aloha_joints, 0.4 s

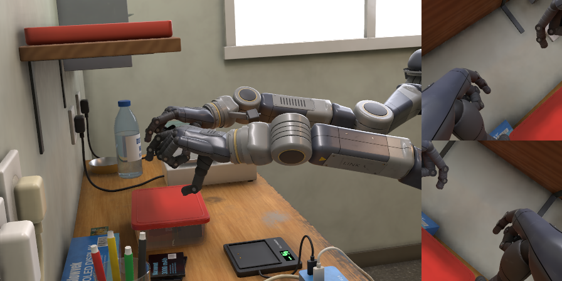R joints -28 84 65 38 -11 -31 -55, 837 -14 146, 67 23 -70, 67 23 71, 52, tips 14 -2 117, 15 87 120, 6 43 74, -10 40 66, -22 39 60. L joints 16 81 -42 31 87 -30 -43, 847 162 147, 65 -29 -70, -64 30 -71, 52, tips 16 1 118, 15 -87 120, 6 -44 74, -10 -40 66, -21 -39 60. Torso joints 318. Camera 926 1058 409, -18 -96 -23, -98 19 -5
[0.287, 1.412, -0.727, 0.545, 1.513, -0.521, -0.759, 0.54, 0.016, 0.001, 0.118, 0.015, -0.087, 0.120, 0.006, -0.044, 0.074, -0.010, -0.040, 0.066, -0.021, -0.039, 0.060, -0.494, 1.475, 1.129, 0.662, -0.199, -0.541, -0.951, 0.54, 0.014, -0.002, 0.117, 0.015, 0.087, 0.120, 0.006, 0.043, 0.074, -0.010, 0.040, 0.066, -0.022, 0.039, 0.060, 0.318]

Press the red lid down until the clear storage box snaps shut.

[0.544, 1.336, -0.856, 1.026, 1.277, -0.598, -0.310, 0.45, 0.015, -0.006, 0.119, 0.015, -0.086, 0.120, 0.006, -0.044, 0.074, -0.010, -0.041, 0.065, -0.021, -0.039, 0.060, -0.698, 1.444, 1.148, 1.137, -0.220, -0.822, -0.980, 0.45, 0.015, 0.006, 0.119, 0.015, 0.087, 0.120, 0.006, 0.043, 0.074, -0.010, 0.040, 0.066, -0.021, 0.039, 0.060, 0.318]
